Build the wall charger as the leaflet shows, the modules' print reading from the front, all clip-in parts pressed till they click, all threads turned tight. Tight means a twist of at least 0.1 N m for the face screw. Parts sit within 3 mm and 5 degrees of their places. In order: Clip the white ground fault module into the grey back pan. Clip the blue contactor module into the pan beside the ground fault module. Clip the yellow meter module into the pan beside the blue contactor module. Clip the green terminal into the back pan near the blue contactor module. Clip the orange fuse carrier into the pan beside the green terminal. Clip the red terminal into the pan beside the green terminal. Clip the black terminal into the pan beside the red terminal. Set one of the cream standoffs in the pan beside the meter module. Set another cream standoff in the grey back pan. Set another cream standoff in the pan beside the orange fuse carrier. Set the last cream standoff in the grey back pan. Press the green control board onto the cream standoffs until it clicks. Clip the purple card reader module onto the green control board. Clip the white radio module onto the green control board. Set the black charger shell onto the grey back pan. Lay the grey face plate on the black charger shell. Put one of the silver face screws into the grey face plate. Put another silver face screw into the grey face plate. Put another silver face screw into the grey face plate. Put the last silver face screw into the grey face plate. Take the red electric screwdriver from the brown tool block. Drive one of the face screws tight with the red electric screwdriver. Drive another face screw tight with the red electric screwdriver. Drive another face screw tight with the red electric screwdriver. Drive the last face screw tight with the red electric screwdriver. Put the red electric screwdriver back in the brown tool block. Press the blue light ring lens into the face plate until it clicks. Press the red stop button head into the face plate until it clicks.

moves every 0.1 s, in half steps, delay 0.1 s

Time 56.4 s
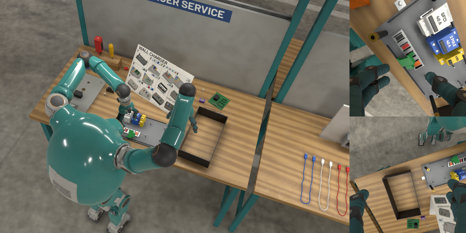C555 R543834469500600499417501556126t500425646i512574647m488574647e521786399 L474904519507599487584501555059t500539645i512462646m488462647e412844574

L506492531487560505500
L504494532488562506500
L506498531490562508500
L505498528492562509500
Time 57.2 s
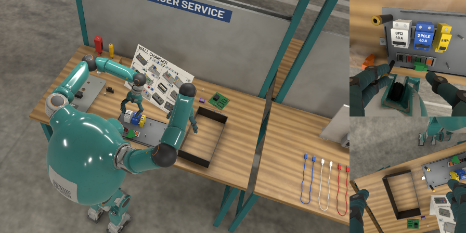C555 R543834469500600499417501556126t500425646i512574647m488574647e521786399 L475901532476594476592515465059t500539645i512462646m488462647e420848571

L503502527499562512500e544446475
L503504527501562513500e545442470
L503502527501562513500e543440466
L501504527501560513500e539446464
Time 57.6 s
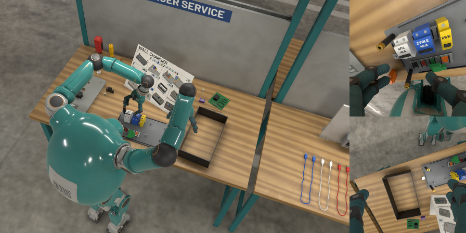C555 R543834469500600499417501556126t500425646i512574647m488574647e521786399 L475901538458590490565522427059t500539645i512462646m488462647e429839566

L500504529504560512500e534454465
L500502532506562512500e526462469
L501504534506562512500e519480479
L501504534508558510500e510490490
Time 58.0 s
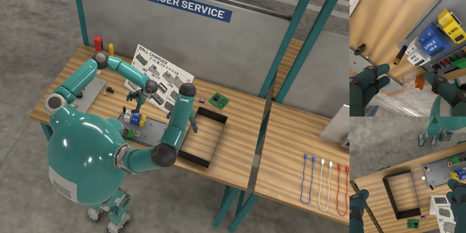C555 R543834469500600499417501556126t500425646i512574647m488574647e521786399 L475902545450586514523528407059t500539645i512462646m488462647e437829558

L499504533507550507500e502492497
L500502529505540506500e498492499
L500500524504528505500
L500502514503516502500
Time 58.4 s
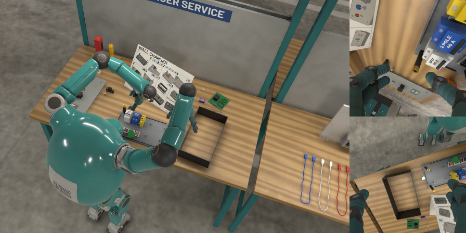C555 R543834469500600499417501556126t500425646i512574647m488574647e521786399 L475902553454581536484533407059t500539645i512462646m488462647e438827557

hold
hold
hold
B498498500
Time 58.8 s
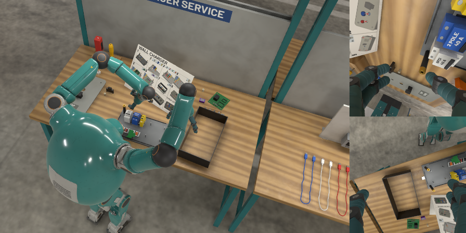C555 R543834469500600499417501556126t500425646i512574647m488574647e521786399 L475902555456580541477534409059t500539645i512462646m488462647e438826557

B493494501
B487487501
L501498496 B480480501
B474475501
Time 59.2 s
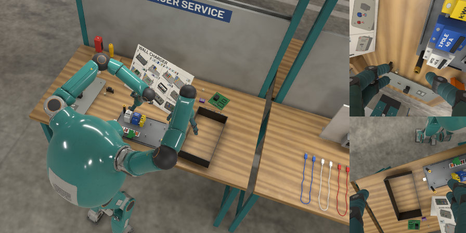C555 R544834465500600499417501555126t500425646i512574647m488574647e522786395 L476903550456580540478534409059t500539645i512462646m488462647e438826553

B470471502
B467468502
B466466503
B466467503
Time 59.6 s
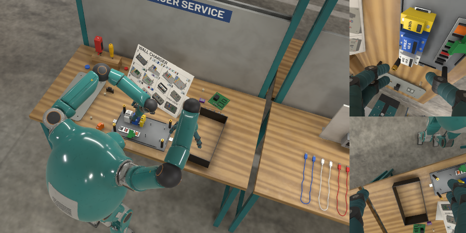C555 R547834446500600499416501555126t500425646i512574647m488574647e525786378 L479902531456580540478534408059t500539645i512462646m488462647e441826536

B468469502
L499500502 B471472501
B475476501
B481481502
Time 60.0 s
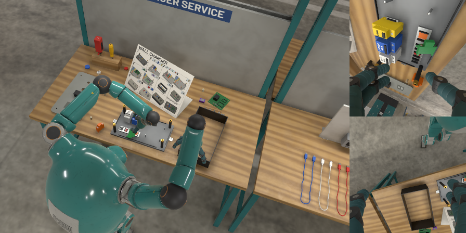C555 R551834427500600499416501554126t500425646i512574647m488574647e529786359 L482902512456580540479534408059t500539645i512462646m488462647e444826516

B488488501
B495495500
hold
hold
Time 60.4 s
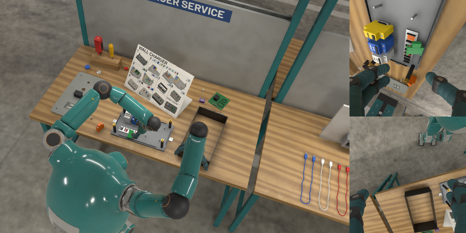C555 R552834421500600499416501554126t500425646i512574647m488574647e531786351 L483902506456580540479534408059t500539645i512462646m488462647e446826508

hold
hold
hold
hold
